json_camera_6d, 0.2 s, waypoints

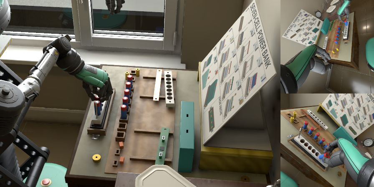R -135 12 1309, 0 79 61, 100 -6 7, 10, tips 16 33 124, 24 58 125, 6 59 125, -10 43 56, -22 42 51. L -106 -315 1532, -1 79 61, -54 -52 67, 13, tips 15 -33 124, 24 -61 126, 6 -61 125, -10 -41 66, -22 -39 59. Base. Camera 1714, 0 -79 -61
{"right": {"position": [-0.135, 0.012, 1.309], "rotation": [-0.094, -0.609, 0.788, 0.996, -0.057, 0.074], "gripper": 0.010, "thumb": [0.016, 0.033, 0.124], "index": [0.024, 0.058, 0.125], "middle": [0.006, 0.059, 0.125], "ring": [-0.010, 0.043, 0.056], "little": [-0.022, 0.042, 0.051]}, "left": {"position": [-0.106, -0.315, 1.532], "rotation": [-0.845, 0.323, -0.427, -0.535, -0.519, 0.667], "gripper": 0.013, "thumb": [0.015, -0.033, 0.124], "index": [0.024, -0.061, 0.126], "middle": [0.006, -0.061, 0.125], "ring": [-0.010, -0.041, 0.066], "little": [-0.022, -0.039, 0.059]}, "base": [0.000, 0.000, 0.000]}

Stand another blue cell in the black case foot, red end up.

{"right": {"position": [-0.135, 0.015, 1.312], "rotation": [-0.094, -0.609, 0.787, 0.996, -0.057, 0.074], "gripper": 0.000, "thumb": [0.017, 0.041, 0.122], "index": [0.023, 0.053, 0.124], "middle": [0.005, 0.054, 0.123], "ring": [-0.010, 0.043, 0.056], "little": [-0.022, 0.042, 0.051]}, "left": {"position": [-0.106, -0.315, 1.532], "rotation": [-0.845, 0.323, -0.427, -0.535, -0.519, 0.667], "gripper": 0.013, "thumb": [0.015, -0.033, 0.124], "index": [0.024, -0.061, 0.126], "middle": [0.006, -0.061, 0.125], "ring": [-0.010, -0.041, 0.066], "little": [-0.021, -0.039, 0.059]}, "base": [0.000, 0.000, 0.000]}
